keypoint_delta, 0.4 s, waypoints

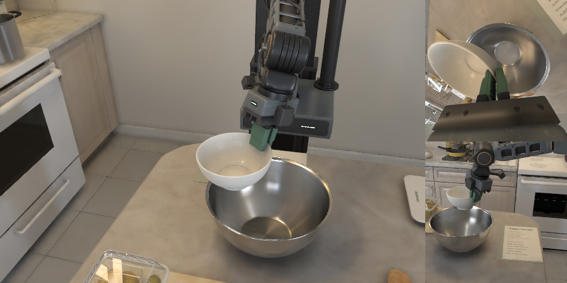R 85 445 670, -24 96 -15, 79 28 55, 6. Camera 659, -2 55 84, 100 3 0

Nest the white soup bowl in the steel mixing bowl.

R558509472503500501493497494
